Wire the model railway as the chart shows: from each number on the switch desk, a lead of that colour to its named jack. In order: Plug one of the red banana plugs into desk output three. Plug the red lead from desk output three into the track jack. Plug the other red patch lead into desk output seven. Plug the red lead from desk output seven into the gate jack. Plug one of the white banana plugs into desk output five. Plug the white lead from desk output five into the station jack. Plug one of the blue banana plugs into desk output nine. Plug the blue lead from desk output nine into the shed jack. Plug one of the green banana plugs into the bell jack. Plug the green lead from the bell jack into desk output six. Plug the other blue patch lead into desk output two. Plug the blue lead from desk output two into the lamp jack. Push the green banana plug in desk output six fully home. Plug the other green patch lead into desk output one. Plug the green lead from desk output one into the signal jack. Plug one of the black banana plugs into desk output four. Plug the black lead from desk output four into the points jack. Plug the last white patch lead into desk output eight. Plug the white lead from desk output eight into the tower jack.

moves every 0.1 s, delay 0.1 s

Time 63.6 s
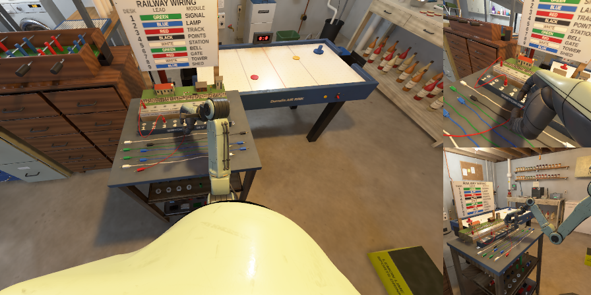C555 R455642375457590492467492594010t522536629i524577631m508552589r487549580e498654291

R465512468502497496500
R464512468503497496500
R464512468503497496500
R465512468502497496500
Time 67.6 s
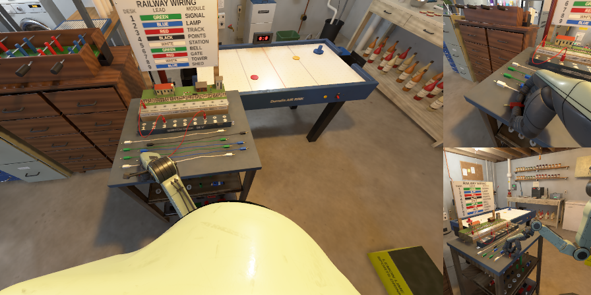C555 R412668332452587486473500596002t523540628i525569631m508552589r487548580e495666253

Rt501514493i502486492m500500496r500500496
Rt502520489i504480488
R500500499500500499500m500500496r500500496
R499495499503500494500t502520489m500500496r500500497
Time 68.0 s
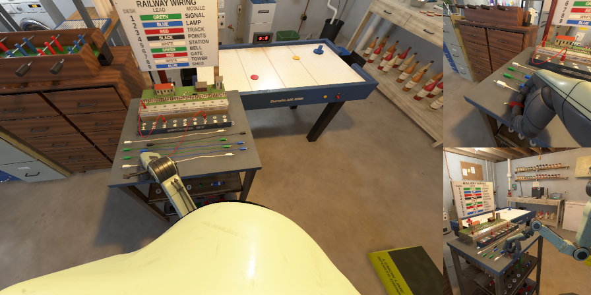C555 R412669332452587486473500596000t523541628i525568630m508552585r487549576e495666252

R500488500506500488500t502519490i504482489m500500496r500500497
R509480503507499486500t501516492i503485491m500500496r500501497
R520475508507499486500t501518491i503483490m500500496r500501497
R531475513506499486500t502520489i504481488m500500496r500501497
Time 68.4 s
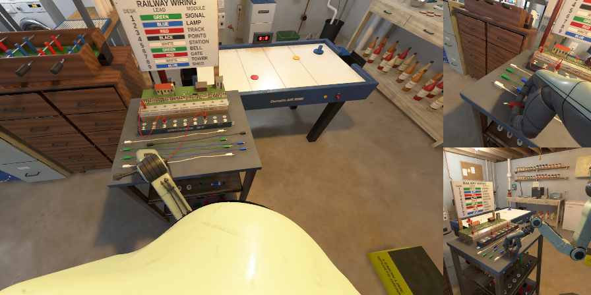C555 R414664333465593493472497596000t523541629i525568631m508552581r487549572e491665256

R538476516506500486500t502520488i504480487m500501497r500501497
R541478517507500485500
R542480519507499485500m500502499r500501498
R540481524507499485500m500501499r500501499
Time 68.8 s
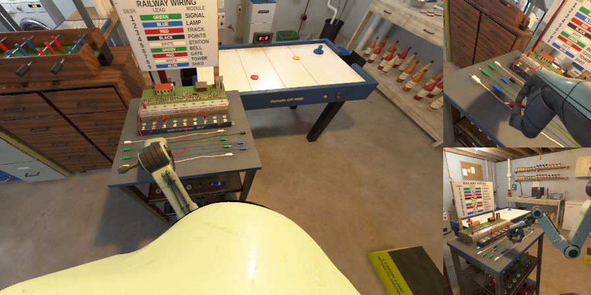C555 R433653341488599504470492595000t523542629i524568631m508553576r487551569e486663264

R536482530507499485500
R529484536507499485500
R522487542507500485500
R513490546507500485500
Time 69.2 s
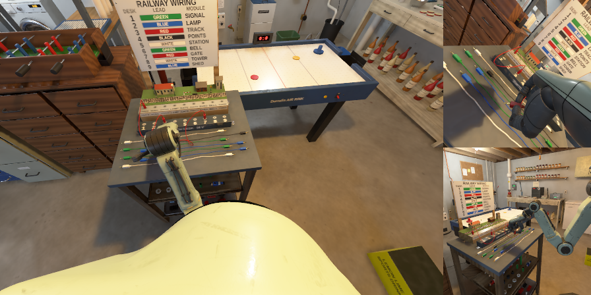C555 R449645355509599514467490594000t523542629i524568631m508554576r487551568e484660274

R505492549507499485500
R501495550508499485500
R498496550508500486500
R497496550508499486500
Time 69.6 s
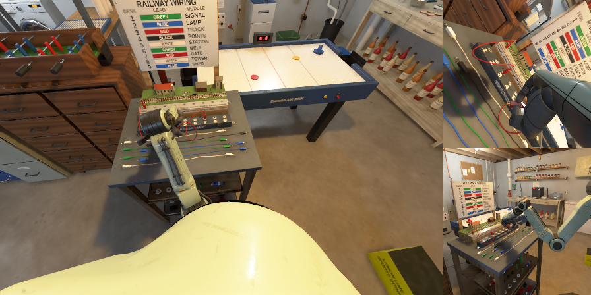C555 R452642375528593522464489593000t523542629i524568631m508554576r487551568e479654285

R496496550509499486500
R496497550509499486500
R496497550508498486500
R496497551508498486500
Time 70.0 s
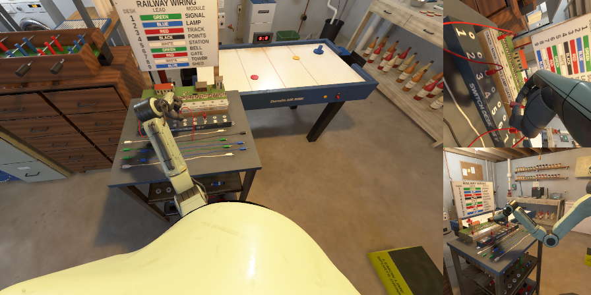C555 R452640400550580533460488591000t523542629i524568631m508554576r487551568e473648294

R496497550509499486500
R497499549509498486500
R496502546509498486500
R497508533509498486500
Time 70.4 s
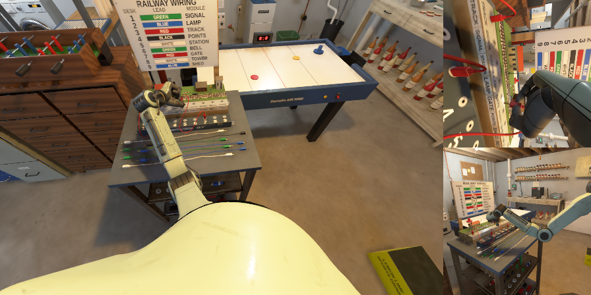C555 R451639423565564541457487589000t523542629i524568631m508554576r487551568e468639303

R498513518508498487500
R498510507505498492500
hold
Rt502519489i504482488
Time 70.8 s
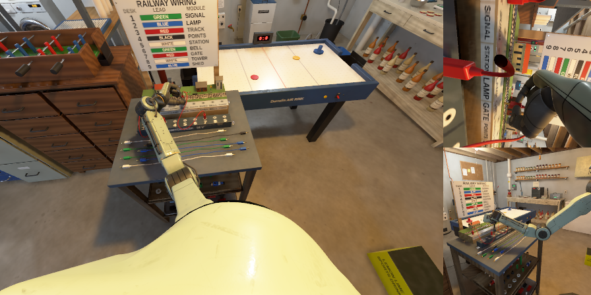C555 R451642430573549546453487588000t523542629i524568631m508554576r487551568e466636306

Rt501515492i503485491m500500499r500501499
R501501500t501510495i502489494m500501498r500501498
R501504499t500509496i501490495m500500499r500501499
R501506498
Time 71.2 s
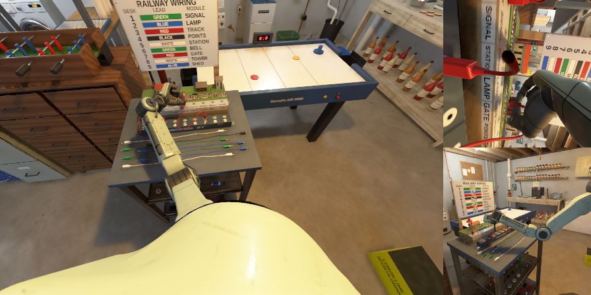C555 R451642430573549547453486587000t523542629i525568631m508555574r487552566e466637305

R500506498m500500501r500500501
R500505499
R500504500
R500505500t501510495i502489494r500499500
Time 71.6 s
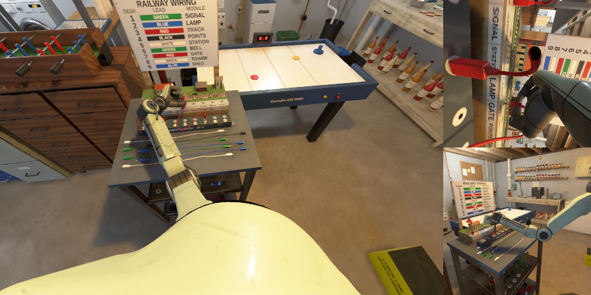C555 R451644430573549547453486587000t522542629i524568631m508555575r487552567e467638304

Rt502512494i503487493
Rt503514493i503485491
Rt503516491i503484489
Rt503518490i501482488
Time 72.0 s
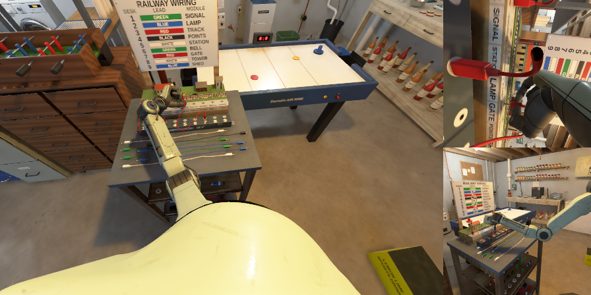C555 R451645430573549547453486587000t522542628i527567631m508555575r487552567e467638304

Rt503520489i502481487
Rt504520489
R501499501
R501494501t505520489
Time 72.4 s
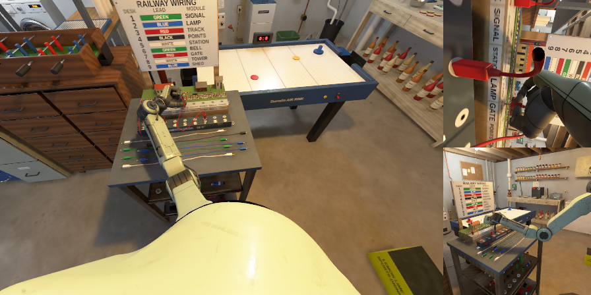C555 R451645430573549547453486587000t521542628i525567631m508555575r487552567e467638304

Rt504519490i503482488
R500497500t504515493i502486491r500501499
R500499499t503510495i501489494m500500499
Rt503509496i500490494
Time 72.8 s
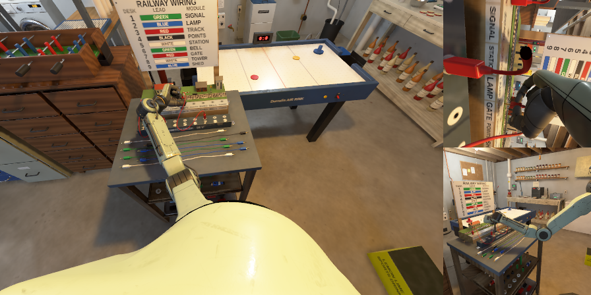C555 R451643430573549547453486587000t523542629i527567631m508555575r486552566e467637305

Rm500499500
R501501502500500501500t502511495i502490494m500500501r500499501
R501503503499500502500t502510496i502491495m500500501
R501504502
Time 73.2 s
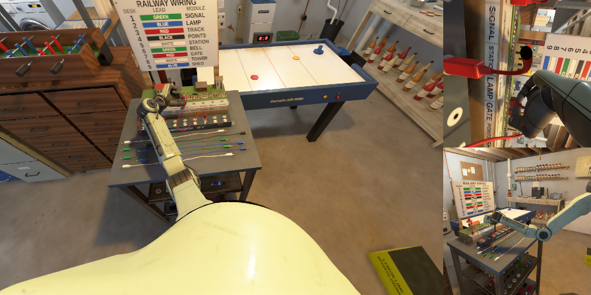C555 R451644430573550547453486587000t523541629i525567631m508554575r487552567e467637305

R500505501
R500505500
R500506499t502511495i502490494
Rt502513494i502488493
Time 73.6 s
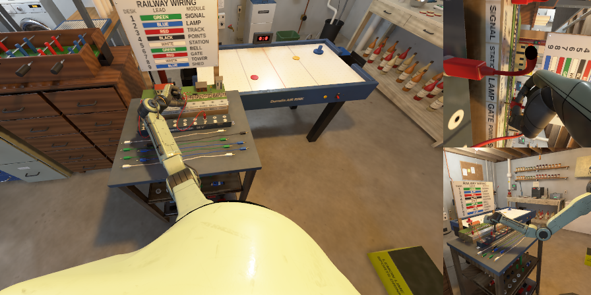C555 R451645431572551547453486587000t523541629i525567631m508554575r487552567e467637305

Rt502515492i502486491
Rt503517491i503484490
Rt503518490i501482488
Rt503520489i498481488
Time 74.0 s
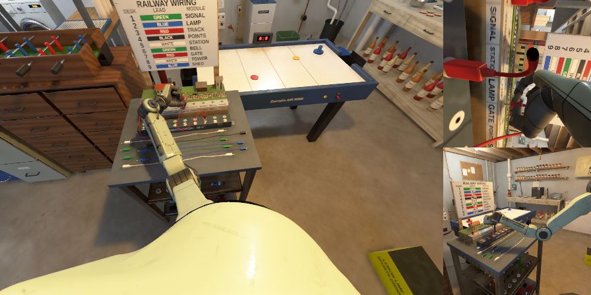C555 R451645431572551547453486587000t522542628i531567631m508554575r487552567e467637305

Ri502480487
hold
hold
R502498500
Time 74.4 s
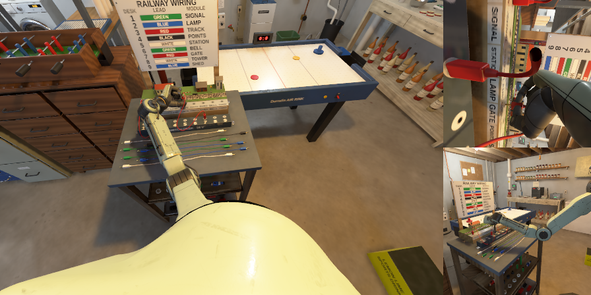C555 R451645430572551547453486587000t521542628i525568631m508554575r487552567e467637305

R502494500
R501494500t503519490i503481488
Rt503515493i502484491m500500499r500501499
Rt502511495i501488493
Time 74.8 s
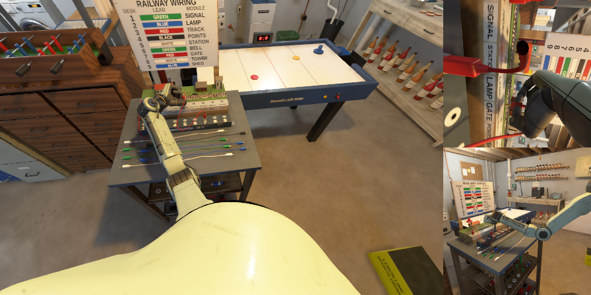C555 R451644430572551547453486587000t521542628i525568631m508554575r487552567e467637305

Rt502510496i501489494
hold
Rm500500501r500500501
R499501499499499503500
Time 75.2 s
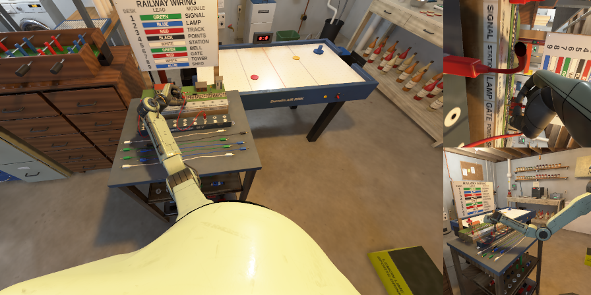C555 R451644430572551547453486587000t521542629i525567632m508554574r487553566e467637305

R497503498497499505500
R499504499
R500504500499500501500
R500505500
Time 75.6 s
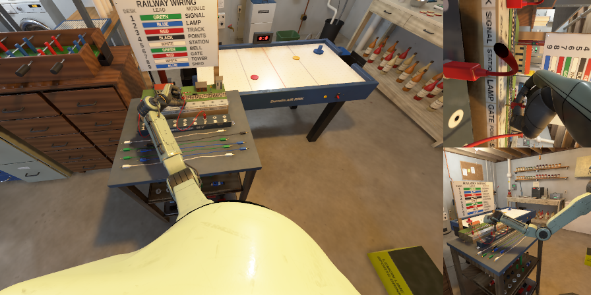C555 R450645430569555546453486587000t521542629i525567632m508554575r486553567e467637305

R500505500
Rt503513494i502487492r500499500
R501505500500500500500t504515493i503485491
R501504500t504517492i504483490
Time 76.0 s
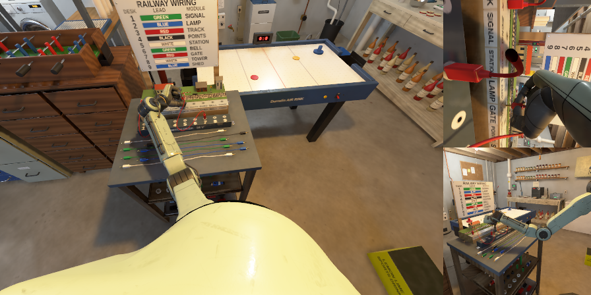C555 R450646430569556546453486587000t520542628i524567632m508554575r487552567e467637306

Rt504519490i504481488
Rt505522488i505479486
R501499500
R501495500
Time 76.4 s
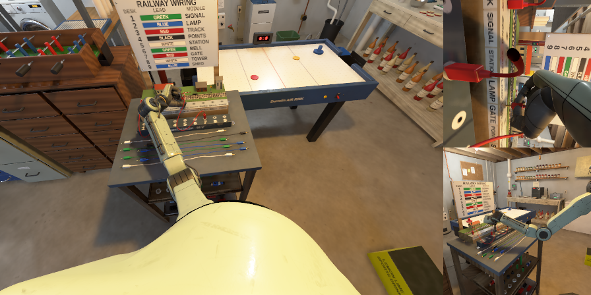C555 R450645430569556546453486587000t520542629i524567632m508554575r486552567e467637305

R501494501t504520489i504480487
Rt504516492i504484490m500500499r500501499
Rt503512495i502488493
Rt503511495
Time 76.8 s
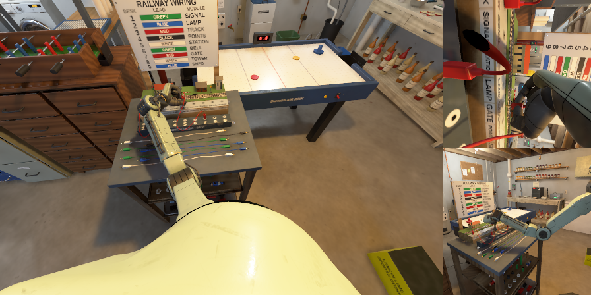C555 R451644430569556546453486587000t520542629i524567632m508554575r486552567e467637306

hold
R499501502499500502500m500500501r500499501
R499503503498499503500
R500504503499499502500
R500505501
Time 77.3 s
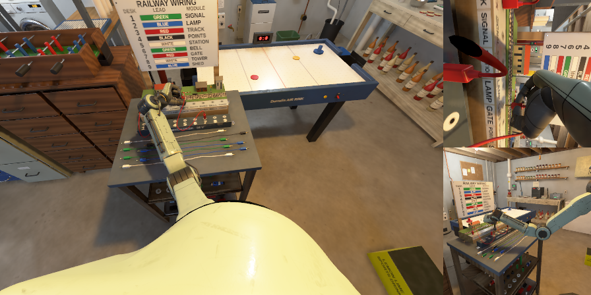C555 R450644430568557546453486587000t521542629i524567632m508554575r487552567e468636306

R500504500
R500505500t503512495
R500506500t503514493i503486491
Rt504516492i504484490
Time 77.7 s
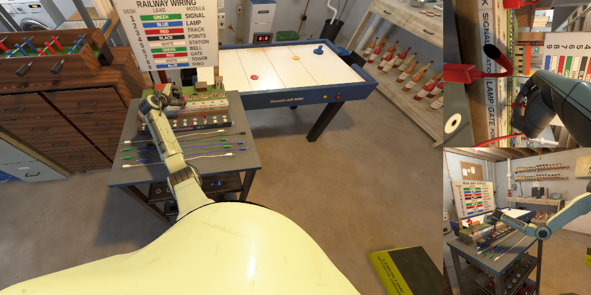C555 R450646431567558546453486587000t520542629i524567632m508554575r486552567e468636307

Rt505518491i504482489
Rt505520490i504480487
Rt505522488i505479485
hold
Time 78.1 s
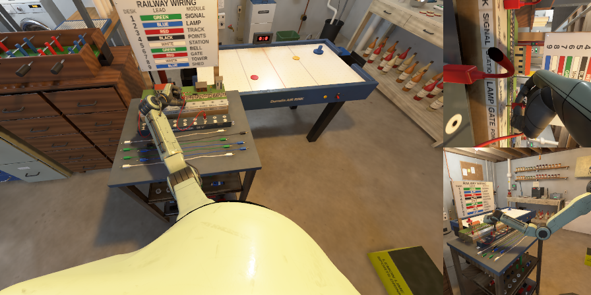C555 R450646431567558546453486587000t520542628i524567632m508554575r486552567e468636307

hold
R501500500
R501495500
Rt505520489i504480487
R500497500t504516492i503484490m500500499r500501499
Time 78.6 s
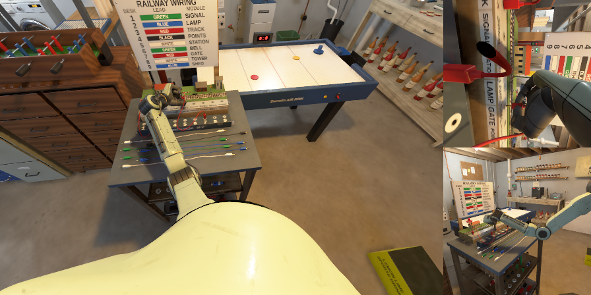C555 R450645431567559546453486587000t520542628i524567632m508554575r486552567e468636306

Rt503512495i502488493
R500499500t503510495
hold
R503501499499500502500t503511495m500500501r500499501
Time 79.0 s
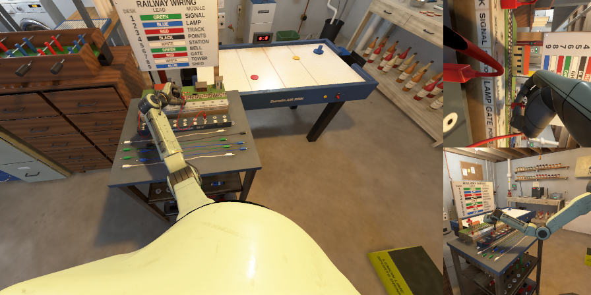C555 R450644431567558546453486587000t520542629i524567632m508554574r486553566e468636307

R505502497498500504500
R504503498
R501504499
R499505500
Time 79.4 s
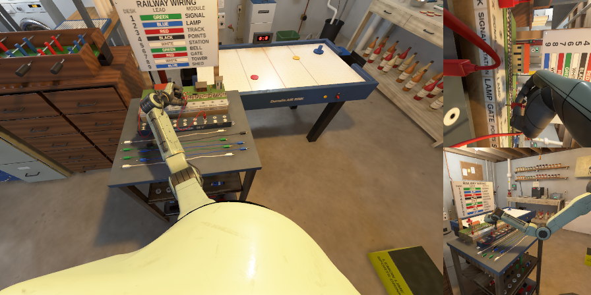C555 R451645430565562545453486587000t521542629i524567632m508554575r486552567e469637306

R499506500t503512495
Rt503514493i503486491
Rt504516492i504484490
R501505500t504518491i504482489
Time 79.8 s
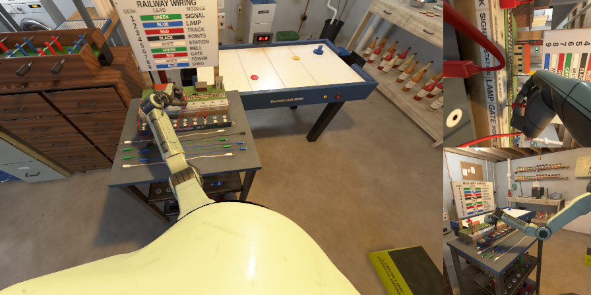C555 R451646430565561545453485587000t520542628i524567632m508554575r486552567e469637307

Rt505520489i505480487
R501504500t505522488i505479485
R501500500
R501496500
R500495500t505520489i505480487
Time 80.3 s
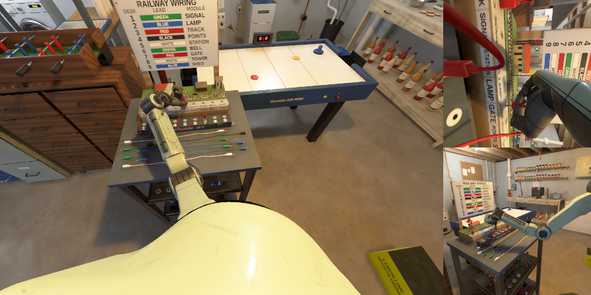C555 R451646430565562545453486587000t520542629i524567632m508554575r486552567e469637306

Rt504516492i503484490m500500499r500501499
Rt503512495i502488493
Rt503511495
R500500501i502489493
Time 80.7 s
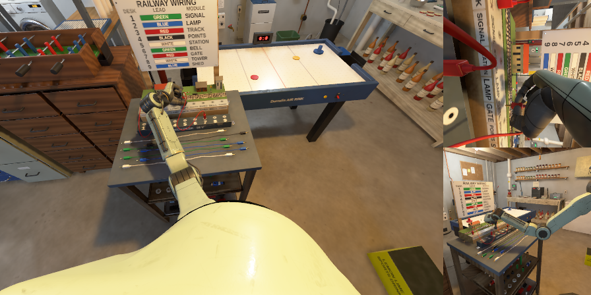C555 R451644430565562545453486587000t521542629i525567632m508554575r486552566e469637307

R501501503499500501500m500500501r500499501
R501502505499500502500
R500503504
R500504501
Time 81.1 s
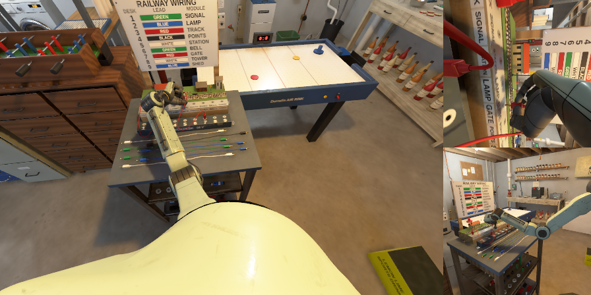C555 R451645431564563544453486587000t522542629i526567632m508554575r486552567e469636308

R500505500t502512495i500488493
R501506500t503514494i501486492
R501506501t504516492i503484490
Rt504518491i504482489
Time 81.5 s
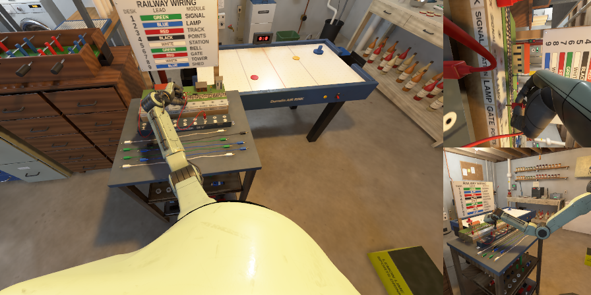C555 R451646432564563545453486587000t520542629i524568632m508554575r486552567e469636308

Rt505520489i504480487
Rt505522488i505478485
R501505500
R501500500
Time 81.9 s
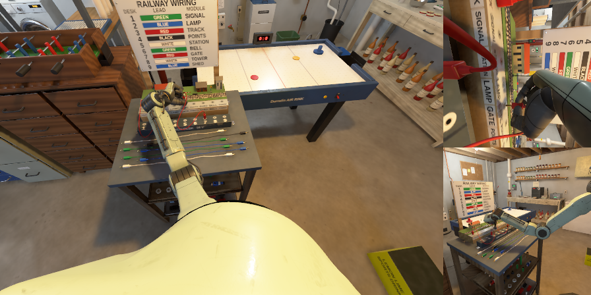C555 R451646432564563545453485587000t520542628i524568632m508554575r486552567e469636308

R501496500
R501495501
Rt505518491i504482489
Rt504514493i503485491m500500499r500501499
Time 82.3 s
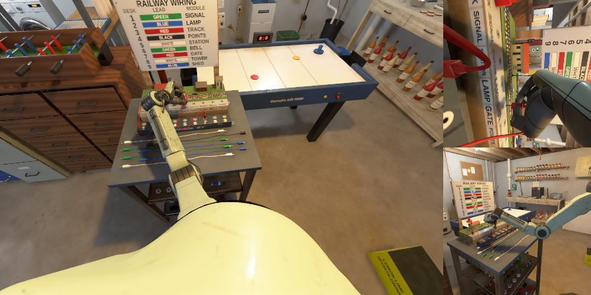C555 R451645431564563544453486587000t520542629i524567632m508554575r486552567e469635308

Rt503511495i502489493
R500501499
R498501495499499501500t503511495
R496502492
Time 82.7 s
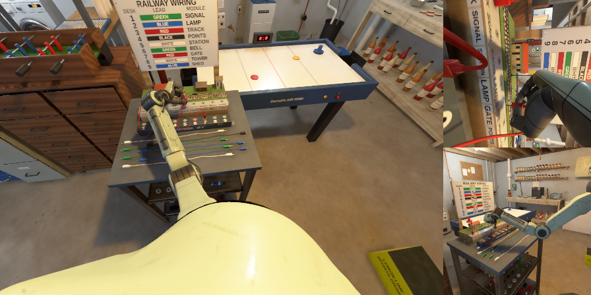C555 R451645431564563544453486587000t520542629i524568632m508554575r486553566e469635308

R497503494
R499505498
R499505500
R500505500m500500501r500499501
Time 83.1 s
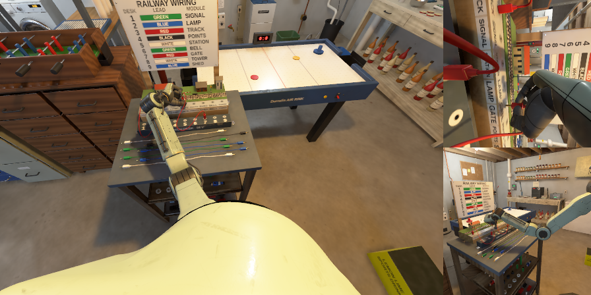C555 R450646429563564544453486587000t520542629i524568632m508554575r486553566e469637306

R500504500
Rt503513494i503486492
Rt503515493i503485491
Rt504517491i504483489
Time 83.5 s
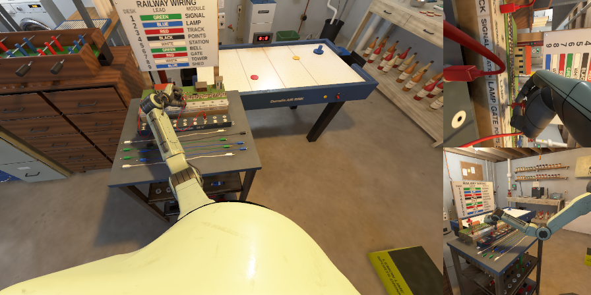C555 R450647430563564544453486587000t521542629i524568632m508554575r486552567e469637306

Rt504518490i502481488
Rt505521488i503478485
R502504500
R503506500t505521488
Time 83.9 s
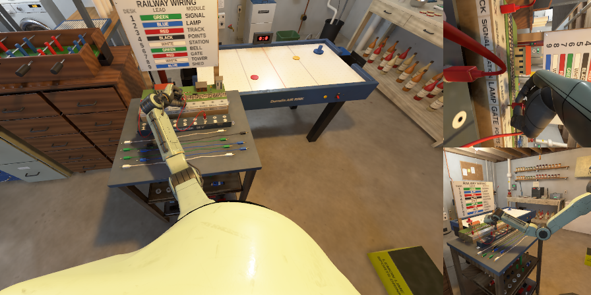C555 R450647429563564544453486587000t520543629i524568632m508554575r486552567e469637306

R503509499
R503511499
R503512499
R503515499
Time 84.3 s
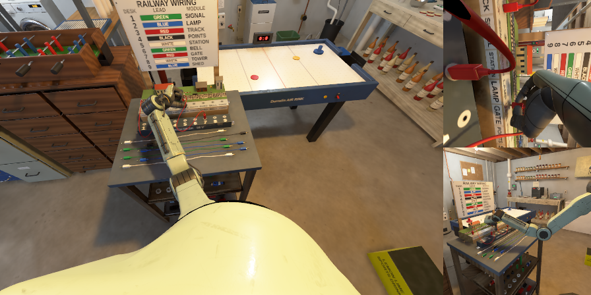C555 R450648429562564545453485587000t521543629i524568632m508554575r486552567e469638306

R503517500
R503517501
hold
hold
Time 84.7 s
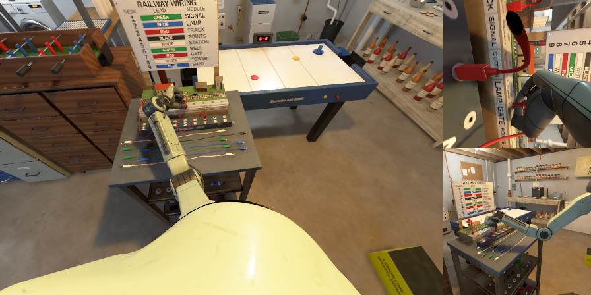C555 R450650430562564545453485587000t519543628i524568632m508554575r486552567e470638306

R502507501
R501502500
R501499500
R501497500
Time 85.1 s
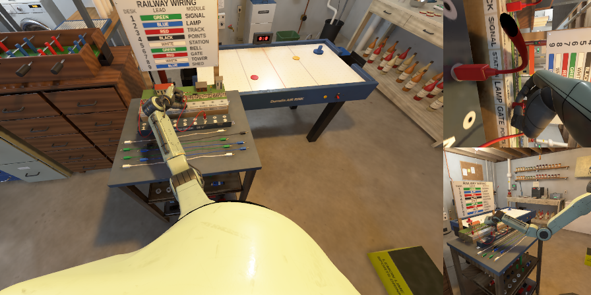C555 R450650430562564544453486587000t520543628i524568632m508554575r486552567e470638306

hold
hold
R501502500
R501505500i505478486
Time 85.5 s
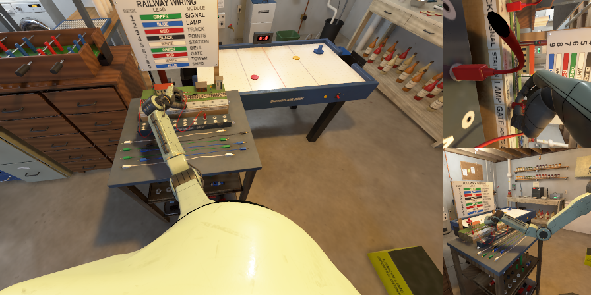C555 R450650429563564544453487587000t520543628i524568632m508554575r486552567e470638305

R501506500t504515492i503485489m500499503r500499503
Rt503502498i501498496m500499507r500499506
Rt502493501i499508498m500497510r500497511
Rt502491502i497509500m500498509
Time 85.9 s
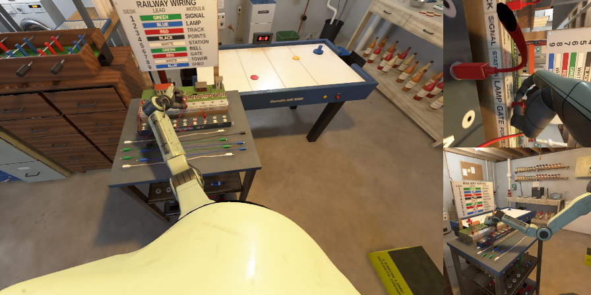C555 R450650430563564544453486587000t521543627i526569630m508553581r487550572e469638306

Rt501491502i497509501m500500507r500499506
Ri498503500m500500503r500500503
Rm500501503r500500502
R500500500500501501500t502497501i500499500
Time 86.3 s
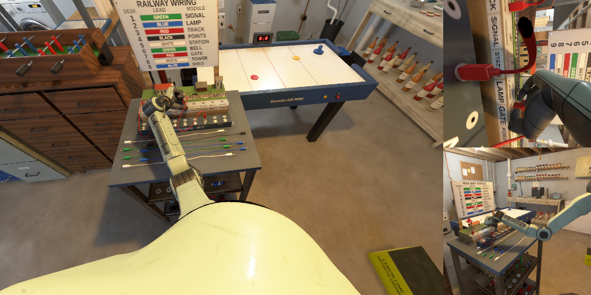C555 R450651430563564544453486587011t521535628i523578630m508552589r487548580e470638305

R496492497499502502500m499502502
R493482492498503504500r500500499
R497469485498503505500t500501500m500501500
R506462478498503505500t499502500m500499499
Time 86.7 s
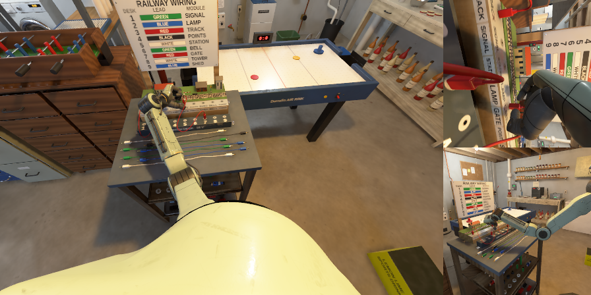C555 R448646426561568541456486589014t523533629i523578631m507553590r487548580e468637306

R518465472498503505500
R527474467498504505500
R532482465497504504500t500501500
R534489464497504504500
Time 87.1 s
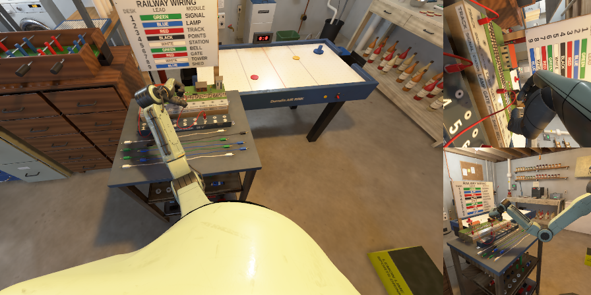C555 R455633415558573538460484590011t522535629i523578631m508552589r487548580e470640303

R536495464497504504500
R538499464497504504500
R538502464497505504500
R537506464497505504500
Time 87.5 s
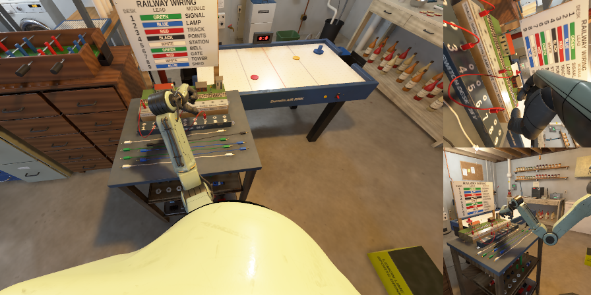C555 R472630397553578532466485593010t522536629i523577631m508552589r487548580e478647297

R537509465497504504500
R537511465496504505500
R537514466496504505500
R537516466497504504500
